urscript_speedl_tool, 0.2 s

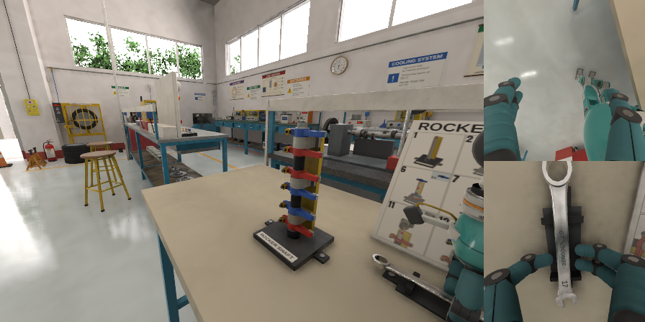R 310 272 197, 0 100 0, 81 0 59, 30, tips 0 -24 129, 12 23 131, -12 23 131. L -366 -61 102, -1 100 0, 100 1 7, 126, tips 0 75 145, 12 -74 147, -12 -74 147. Base. Head 5 15. Camera 283, 0 26 97, 100 0 0

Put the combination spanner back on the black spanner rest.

speedl(in_tool([0.000, 0.000, -0.057, 0.00, 0.00, 0.00]), a=5) # right
rq_move(194) # right
set_thumb([0.000, 0.000, 0.000]) # right
set_index([0.000, 0.000, 0.000]) # right
set_middle([0.000, 0.000, 0.000]) # right
speedl(in_tool([0.000, 0.000, 0.000, 0.00, 0.00, 0.00]), a=5) # left
rq_move(0) # left
set_thumb([0.000, 0.000, 0.000]) # left
set_index([0.000, 0.000, 0.000]) # left
set_middle([0.000, 0.000, 0.000]) # left
set_base([0.000, 0.000, 0.00])
set_head([0.00, 0.00])
